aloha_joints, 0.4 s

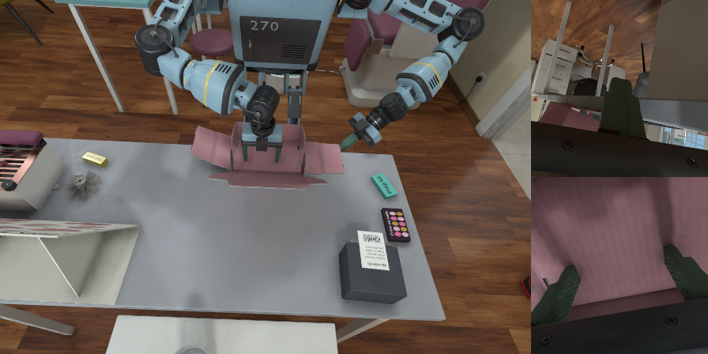R joints 104 17 -97 89 79 -80 74, 493 -42 35, 0 0 -100, 0 100 0, 87. L joints 81 75 -99 117 113 -12 -61, 401 233 -1, 34 -71 -62, 90 43 0, 0. Torso joints 418. Base. Camera 1061 -42 693, -60 2 -80, -3 100 4
[1.410, 1.300, -1.719, 2.040, 1.979, -0.210, -1.065, 0.00, 1.814, 0.302, -1.688, 1.556, 1.376, -1.393, 1.287, 0.79, 0.418, 0.000, 0.000, 0.000]

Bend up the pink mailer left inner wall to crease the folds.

[1.665, 1.190, -1.971, 2.041, 1.656, -0.131, -0.647, 0.00, 1.803, 0.299, -1.697, 1.545, 1.366, -1.380, 1.284, 0.80, 0.416, 0.000, 0.000, 0.000]
